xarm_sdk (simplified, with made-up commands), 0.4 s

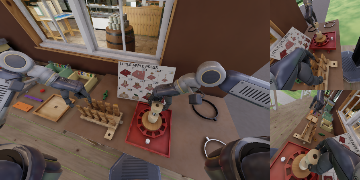R 330 -112 262, -16 8 -98, 44 90 0, 30, tips 15 15 124, 16 75 126, 6 45 63, -10 43 56, -22 41 51. L 349 250 274, -24 -6 -97, -26 97 1, 42, tips 15 -8 124, 15 -86 126, 6 -43 74, -10 -40 66, -22 -39 60. Base. Camera 111 -2 641, 65 -2 -76, -2 -100 0
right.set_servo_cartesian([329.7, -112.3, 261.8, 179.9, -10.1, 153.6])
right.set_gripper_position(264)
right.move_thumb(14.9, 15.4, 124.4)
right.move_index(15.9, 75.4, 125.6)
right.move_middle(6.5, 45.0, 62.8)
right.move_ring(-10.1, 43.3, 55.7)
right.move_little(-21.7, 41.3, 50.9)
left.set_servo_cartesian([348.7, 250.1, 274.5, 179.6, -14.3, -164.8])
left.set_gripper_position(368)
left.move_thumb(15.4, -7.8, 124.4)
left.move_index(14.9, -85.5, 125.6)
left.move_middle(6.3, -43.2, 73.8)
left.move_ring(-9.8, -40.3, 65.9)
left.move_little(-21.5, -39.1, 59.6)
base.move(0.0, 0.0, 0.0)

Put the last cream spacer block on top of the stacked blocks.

right.set_servo_cartesian([329.9, -111.8, 236.1, 179.8, -9.8, 153.8])
right.set_gripper_position(131)
right.move_thumb(16.0, 35.8, 120.5)
right.move_index(17.9, 54.3, 121.1)
right.move_middle(6.5, 44.5, 62.9)
right.move_ring(-10.4, 42.7, 55.8)
right.move_little(-21.3, 41.3, 51.0)
left.set_servo_cartesian([348.6, 250.1, 274.5, 179.6, -14.2, -164.8])
left.set_gripper_position(369)
left.move_thumb(15.4, -7.9, 124.4)
left.move_middle(6.3, -43.3, 73.3)
left.move_ring(-9.8, -40.3, 66.0)
left.move_little(-21.3, -39.0, 59.7)
base.move(-0.1, 0.0, 0.0)
